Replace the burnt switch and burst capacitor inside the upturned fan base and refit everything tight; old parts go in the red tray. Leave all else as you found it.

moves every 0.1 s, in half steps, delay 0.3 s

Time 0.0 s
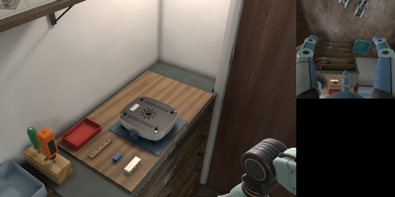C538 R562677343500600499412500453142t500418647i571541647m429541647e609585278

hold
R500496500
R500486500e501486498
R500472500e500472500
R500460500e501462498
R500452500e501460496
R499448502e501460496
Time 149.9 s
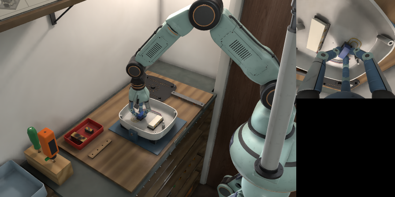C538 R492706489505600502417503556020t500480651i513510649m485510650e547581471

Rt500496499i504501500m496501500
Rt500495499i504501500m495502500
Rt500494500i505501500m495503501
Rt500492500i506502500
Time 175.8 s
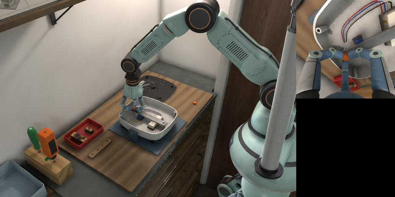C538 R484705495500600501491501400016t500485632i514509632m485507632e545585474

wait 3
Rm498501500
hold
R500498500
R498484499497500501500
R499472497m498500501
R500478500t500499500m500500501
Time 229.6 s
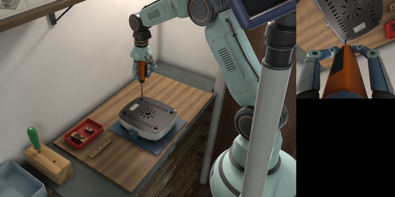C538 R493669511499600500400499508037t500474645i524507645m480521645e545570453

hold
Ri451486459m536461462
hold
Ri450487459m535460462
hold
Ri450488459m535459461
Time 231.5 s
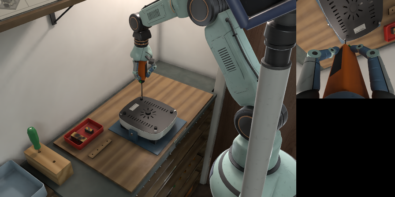C538 R493669511499600499400499501037t500474645i522508645m479521646e545570452

R502482501t501537477i449492459m535455458
Ri456478460m543468460
hold
hold
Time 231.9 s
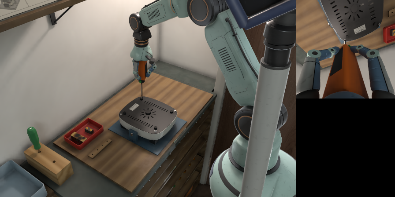C538 R493669511499600499400499499037t500474645i522509645m478520646e545570452

hold
hold
hold
R501504498
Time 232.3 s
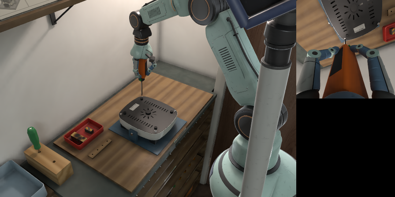C538 R493666511499600499400499501037t500474645i523507645m479520646e546569452

hold
hold
hold
R500508500
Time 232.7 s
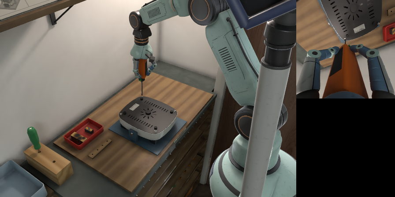C538 R493667511499600499400499501037t500474645i523507645m479520646e546569452

R500514500
R500512500
R501504498498502499500
hold
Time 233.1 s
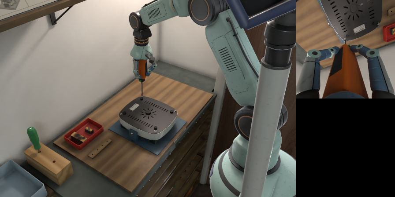C538 R493668511499600499400499501037t500474645i523507645m479520646e545570452

R501500498
R501494498
R501488498
hold
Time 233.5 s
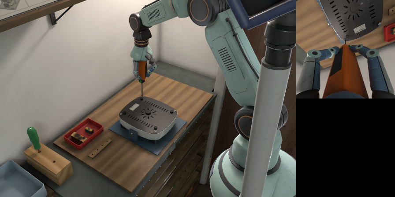C538 R493669511499600499400499502037t500474645i523507645m479521646e545570452

Ri455481460m541467461
R500498500
hold
hold
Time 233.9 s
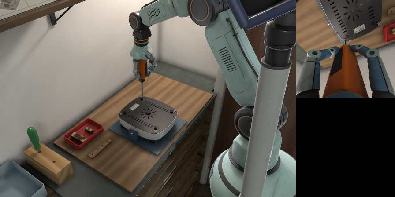C538 R493667511499600499400499502037t500474645i523507645m479521646e546570452

hold
R500496500
R499494502
R500494500
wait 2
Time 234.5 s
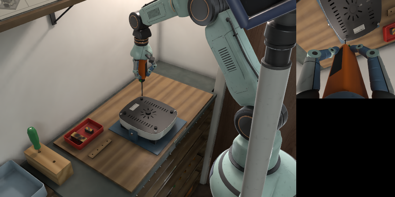C538 R493667511499600498400500502037t500474645i523507645m479520646e546570452

R508484497
R517472489
R535476475500502500500
R551490462500504500500
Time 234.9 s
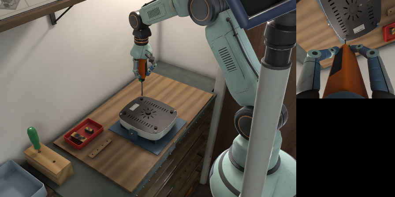C538 R493666511500600498400500502037t500474645i523507645m479520646e546569452

R568494451500504500500
R582494444500504500500
R590492438501504498500
R588492438501504498500
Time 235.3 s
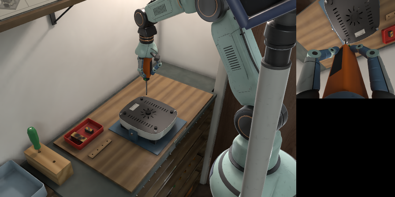C538 R500663506499600499400499503037t500474645i523507645m479520646e551564447

R583494442500504500500
R574496447500504500500m540466461
R553498463
R529500479499502497500
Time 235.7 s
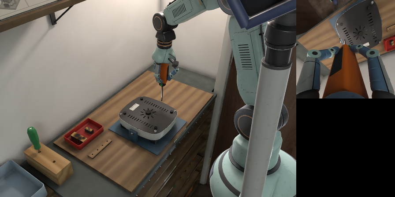C538 R520662492499600500400499507037t500474645i523507645m479520646e566553431

R514502491
hold
hold
hold
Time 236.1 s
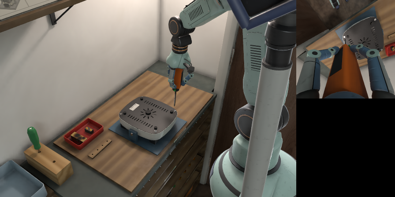C538 R530662484499600500400499509037t500474645i523507645m479520646e571551425

hold
R500498500
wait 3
R500510500
R500520500
R498524499
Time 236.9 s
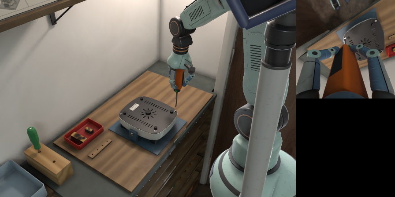C538 R531662484499600499400499509037t500474645i523507645m479520646e571551425

R498522499
R500520500
R500518500
R500518500
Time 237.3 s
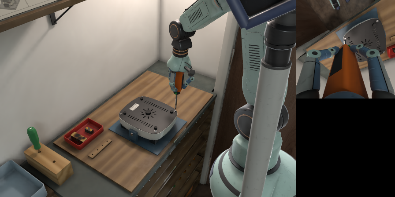C538 R531667484499600499400500509037t500474645i523507645m479520646e569552428

Ri455480461m541468461
hold
hold
hold
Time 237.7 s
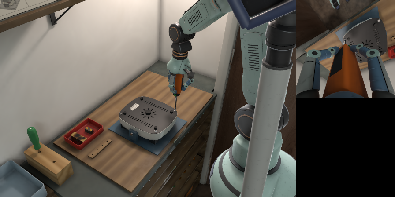C538 R530668484499600500400499509037t500474645i523507645m479520645e569552428

hold
hold
hold
hold
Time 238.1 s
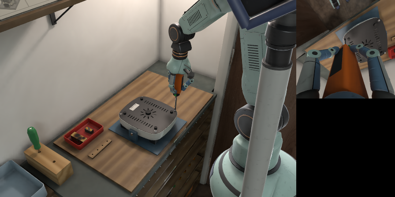C538 R530668484499600500400499509037t500474645i523507645m479520645e569552428

R500518500
hold
hold
hold
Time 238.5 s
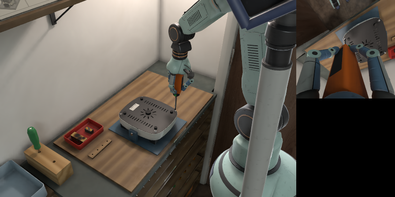C538 R530668484499600500400499509037t500474645i523507645m479520645e569552428

hold
hold
hold
R500518500
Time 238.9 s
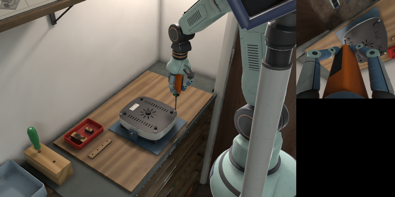C538 R530668484499600500400499509037t500474645i523507645m479520645e569552428

hold
hold
hold
hold
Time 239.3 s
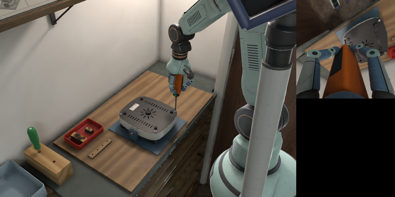C538 R530668484499600500400499509037t500474645i523507645m479520645e568552428

hold
R503518499
hold
hold
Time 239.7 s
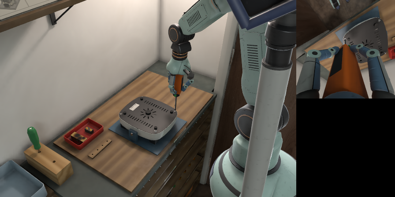C538 R530669485500600500400500509037t500474645i523507645m479520645e568552429

R500516500
hold
hold
R501510496
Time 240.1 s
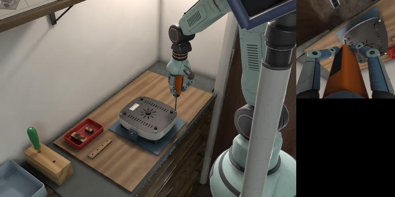C538 R531669485499600500400499508037t500474645i523506645m480521645e568552429

R501504496
R501502498
R501500498
R501500498497498501500
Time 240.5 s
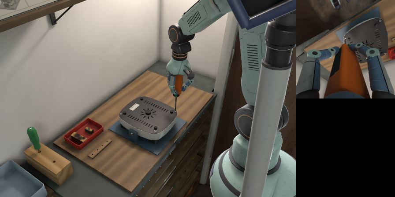C538 R530669485500600500400500507037t500474645i525504645m483523645e569552428

R501498498497492501500
R501498498498494499500
R501494498
R501488498
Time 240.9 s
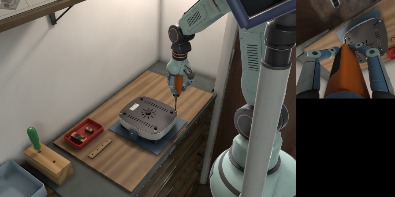C538 R530669485499600500400499505037t500474645i525504645m483523645e569552428

R501484498
R501486498
hold
hold
